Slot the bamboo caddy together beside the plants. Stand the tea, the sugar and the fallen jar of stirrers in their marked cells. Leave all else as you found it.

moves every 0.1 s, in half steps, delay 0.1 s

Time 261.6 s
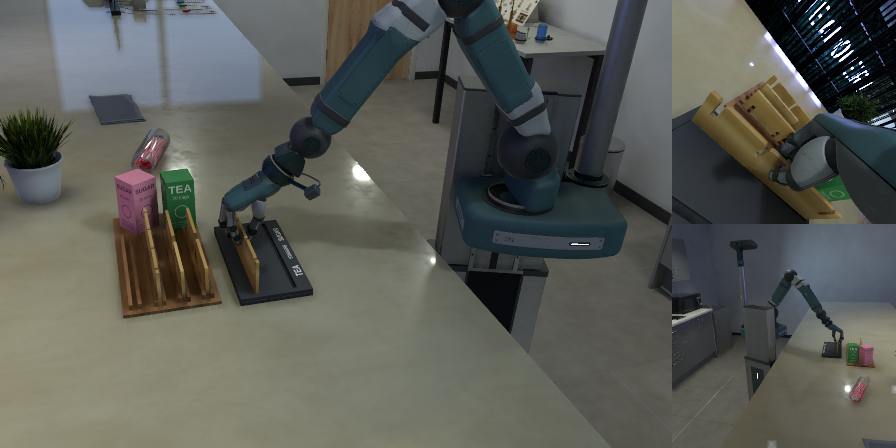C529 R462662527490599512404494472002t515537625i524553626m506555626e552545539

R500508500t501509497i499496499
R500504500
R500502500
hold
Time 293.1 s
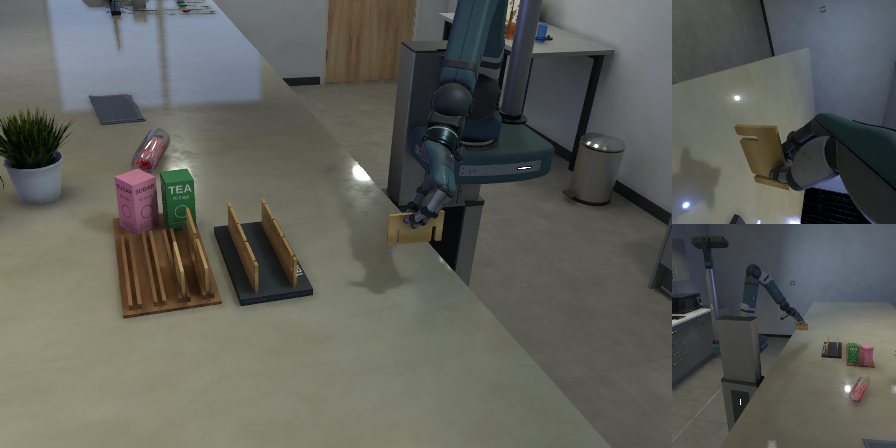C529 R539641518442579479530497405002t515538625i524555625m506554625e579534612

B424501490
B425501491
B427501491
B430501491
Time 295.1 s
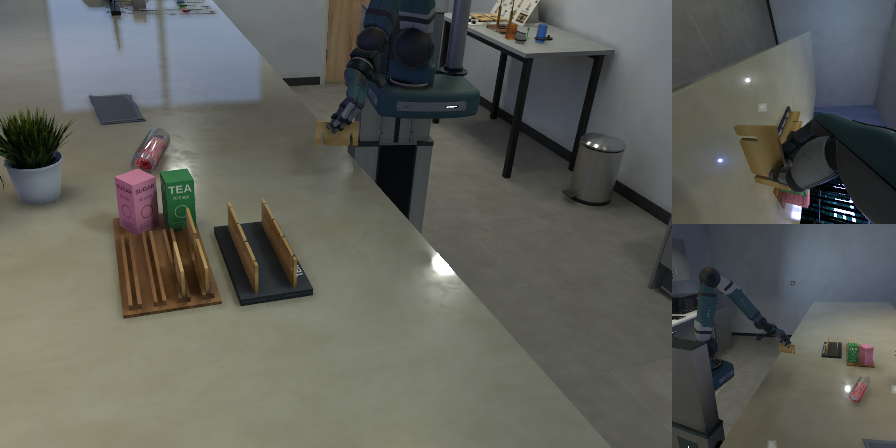C529 R505641628440579485520496402002t515537624i524555625m507554625e554534717

B509500481
R498500499 B516500467
B521499454
R497502498 B526499443
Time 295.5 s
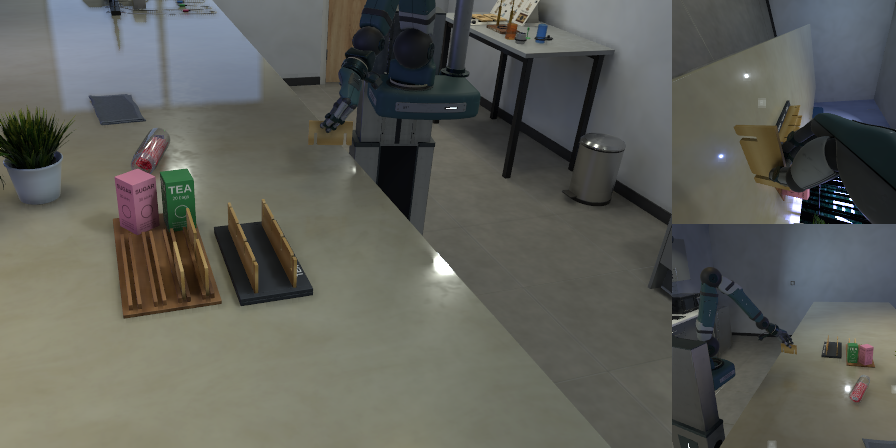C529 R500641628440579488516496401002t515537624i524555625m507554625e553534714

R497502500500502500500 B530498435
R497500500 B533498429
R498500499500500500500 B535498424
B537498422
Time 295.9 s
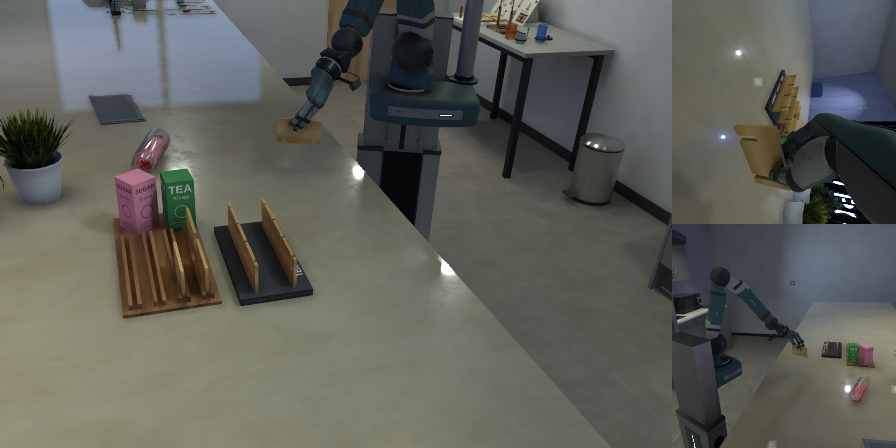C529 R476641629438579501494496400002t515537624i524555625m507554625e546534701

B537497421
B535498424
B532498430
B529498437
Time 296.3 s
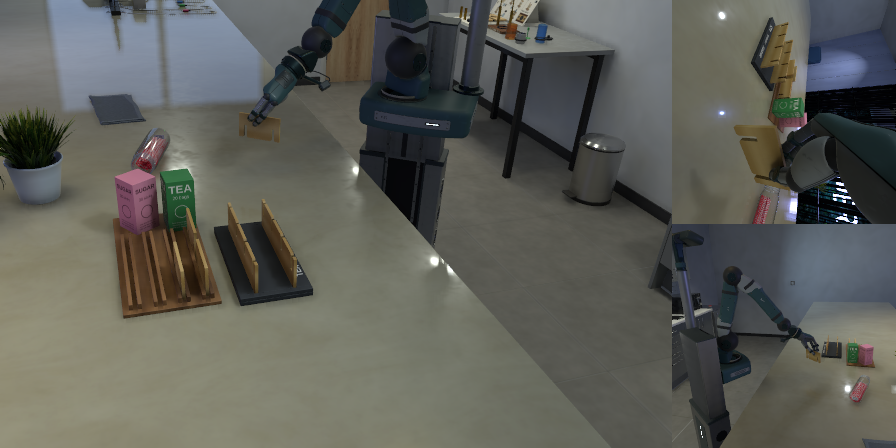C529 R455641634440579513474497403002t515537624i524555625m507554625e539534692

B525498444
B521499457
R502498501 B515499470
R503498500 B509500483
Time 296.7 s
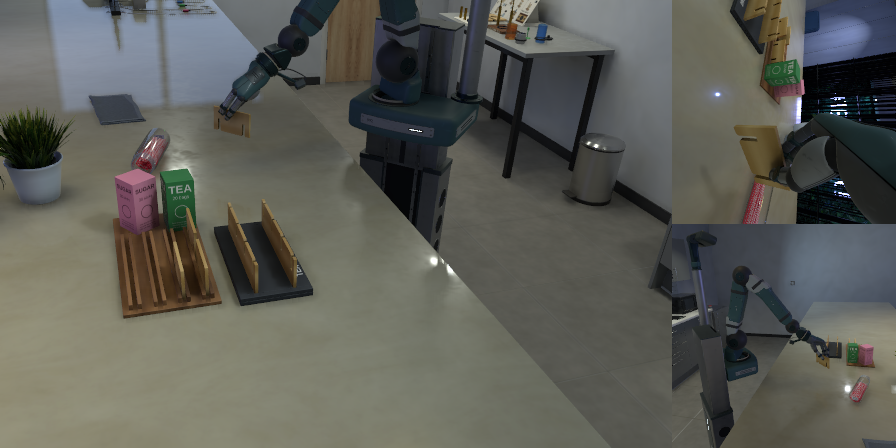C529 R439641642443579523459497409002t515537624i524555625m507554625e532534685

hold
hold
hold
hold
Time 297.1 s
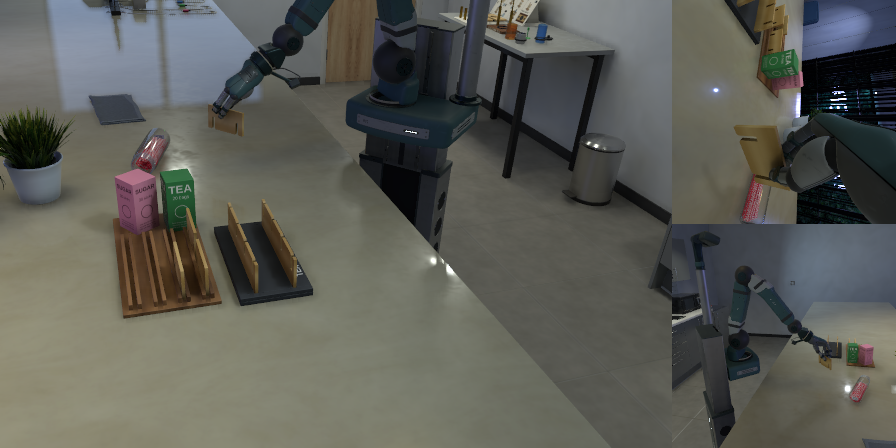C529 R436641643444579525456496410002t515537624i524555625m507554625e530534684

hold
R508498476500494500500
R516496450500486500500
R523496423500480500500
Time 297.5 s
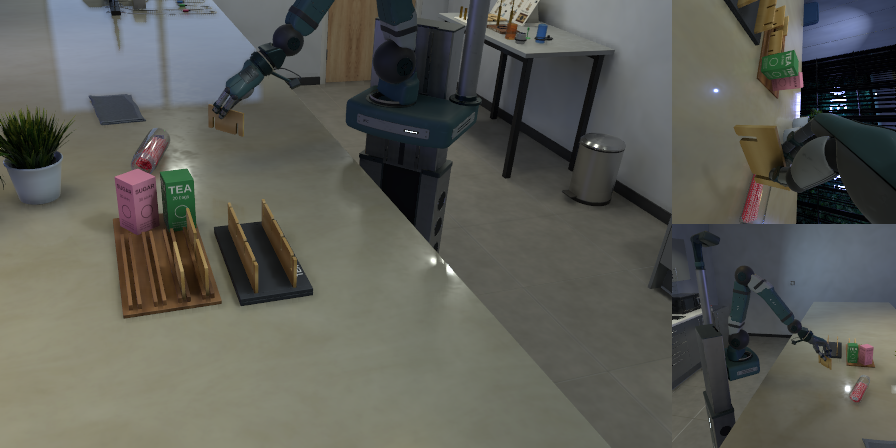C529 R437641642443579524457496410002t515537624i524555625m507554625e530534684

R529496405500476500500
R533496396501474498500
R536494393501474498500
R536494393500474500500
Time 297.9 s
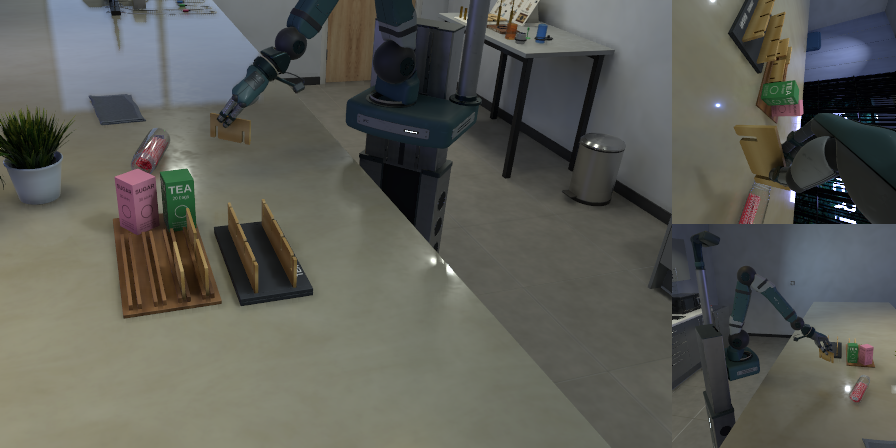C529 R443640621440579514474498403002t515537624i524555625m507554625e529534679

R536494393500476500500
R537494391500476500500
R537494391500476500500
R537494391500478500500
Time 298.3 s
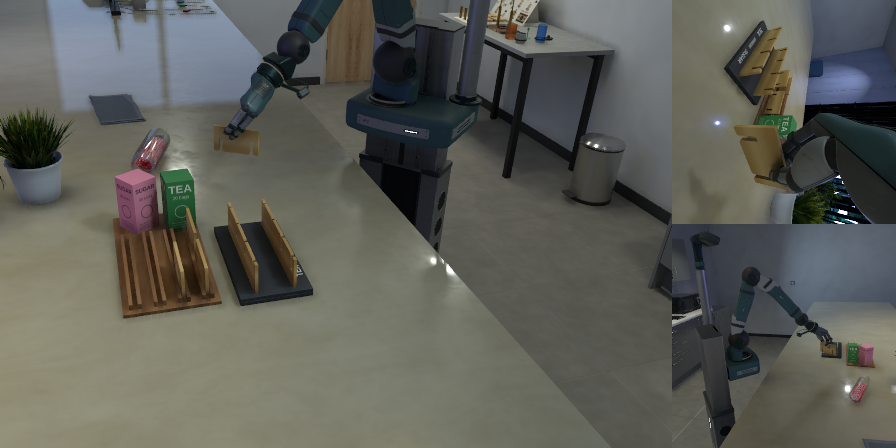C529 R448639602438578505489498401002t515537624i524555625m507554625e527536674

R537494391500478500500
R537494391500480500500
R537494391500480500500
R537494391499482502500
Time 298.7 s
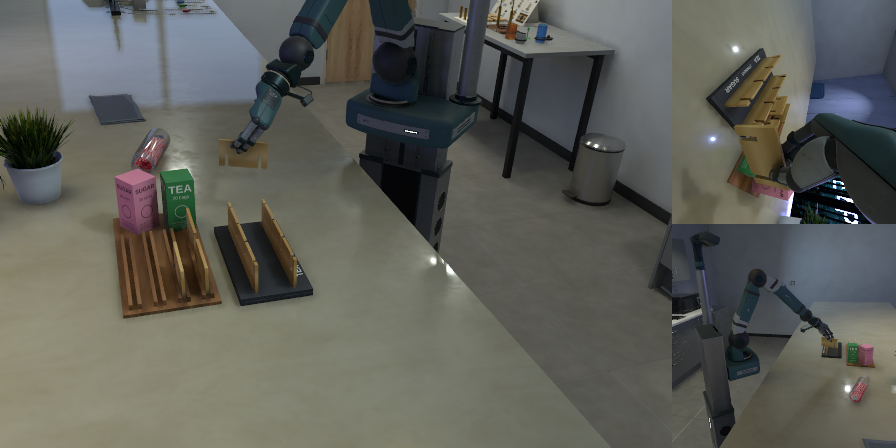C529 R455637579438578497504499400002t515537624i524555625m507554625e525539664

R536496393499482502500
R536494393500484500500
R536494393500484500500
R537494394500484500500
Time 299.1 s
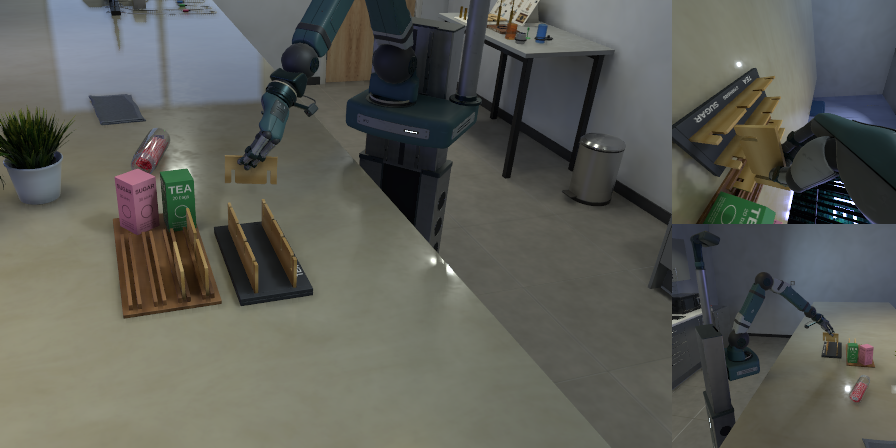C529 R462636557438578490517500401002t515537624i524555625m507554625e523544654

R536494395502484501500
R536494395499486502500
R535496394499488502500
R535498394500488500500
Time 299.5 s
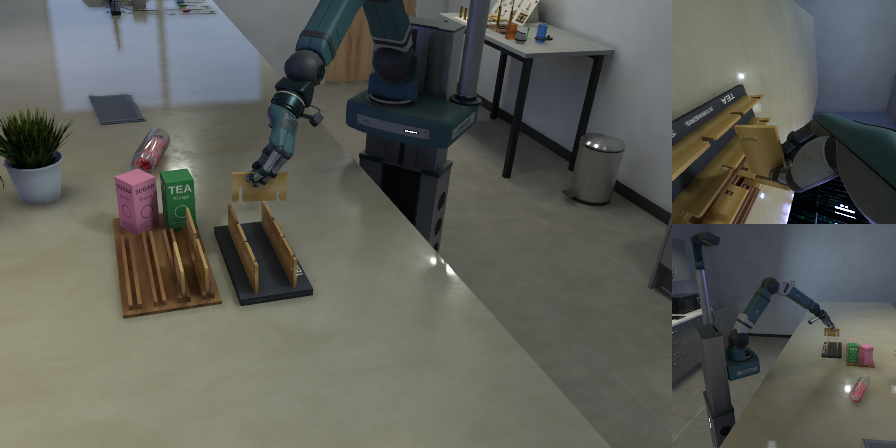C529 R470635532439578483528501404002t515537624i524555625m507554625e522554638

R536502395500488500500
R533518403499488502500
R529534412499490502500
R519546440499494502500
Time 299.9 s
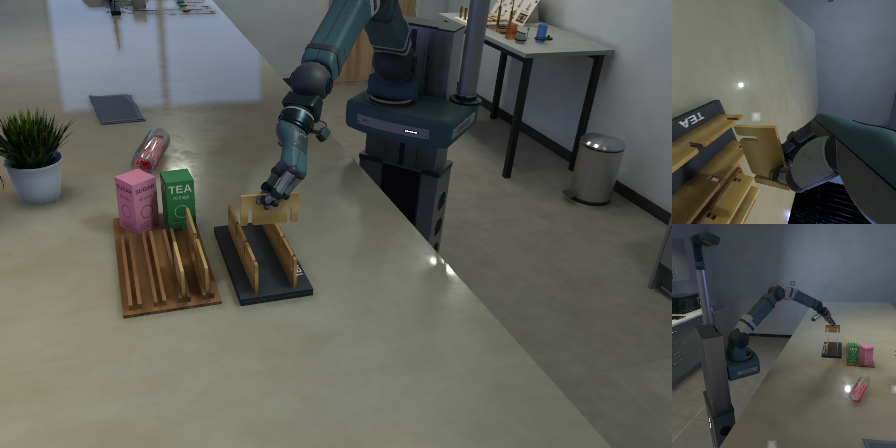C529 R475636513441578479535502406002t515537624i524555625m507554625e522564628

R511546468
R506530492t501508498
hold
R502502501500500500500
